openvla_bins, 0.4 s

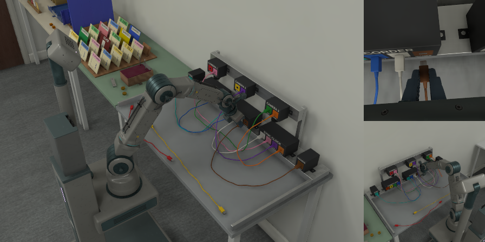R 281 13 1942, 43 52 74, 55 50 -67, 14. Base. Camera 1279, -2 -79 -62

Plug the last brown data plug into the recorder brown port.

138 124 133 130 128 128 1 128 128 128
